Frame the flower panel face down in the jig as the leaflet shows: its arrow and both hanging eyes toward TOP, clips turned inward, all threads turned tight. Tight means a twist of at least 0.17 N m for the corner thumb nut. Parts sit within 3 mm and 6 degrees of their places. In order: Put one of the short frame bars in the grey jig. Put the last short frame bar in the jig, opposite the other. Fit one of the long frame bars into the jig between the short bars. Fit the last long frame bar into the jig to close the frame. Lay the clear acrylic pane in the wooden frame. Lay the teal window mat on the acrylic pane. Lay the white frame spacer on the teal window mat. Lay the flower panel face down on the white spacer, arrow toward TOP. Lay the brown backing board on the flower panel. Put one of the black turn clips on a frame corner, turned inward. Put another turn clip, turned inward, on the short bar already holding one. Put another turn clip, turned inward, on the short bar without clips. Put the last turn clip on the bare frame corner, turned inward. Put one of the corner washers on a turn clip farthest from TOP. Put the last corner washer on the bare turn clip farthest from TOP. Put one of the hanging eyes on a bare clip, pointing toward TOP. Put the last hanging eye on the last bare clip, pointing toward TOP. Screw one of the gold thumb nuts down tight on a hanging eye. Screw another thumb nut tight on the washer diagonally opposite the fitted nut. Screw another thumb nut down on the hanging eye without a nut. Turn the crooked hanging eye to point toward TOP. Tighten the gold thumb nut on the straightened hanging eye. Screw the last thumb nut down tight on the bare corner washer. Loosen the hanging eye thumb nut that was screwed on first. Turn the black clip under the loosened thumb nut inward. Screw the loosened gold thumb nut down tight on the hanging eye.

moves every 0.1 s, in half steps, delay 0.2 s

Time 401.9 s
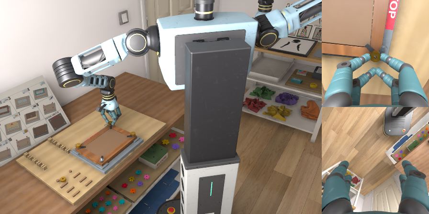C533 R619619578500600500401500486112t519434631i519566631m481566631r481434631e658557512 L433706540500600500414500551017t519516630i519483631m481497630r481507630e414608480

Li502529485
L503498499i502529485
Li502529485
Li502529485
Li502529485
Li502529485
Li502529485
Li502529485
Li502529485
Li502529485
L503496499500506500500i502529485
L504496495500522500500i502529485
L506498494500538500500i502529485
L507498492500548500500i502529485
L507498492500548500500i503529485
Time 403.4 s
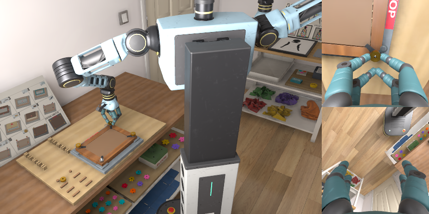C533 R619619578500600500401500486112t519434631i519566631m481566631r481434631e658557512 L433706540500600500416500554017t519517630i519483631m481497630r481507630e414608480

L504498493500532500500i503529485
Li503529485
Li503529485
Li503529485
Li503529485
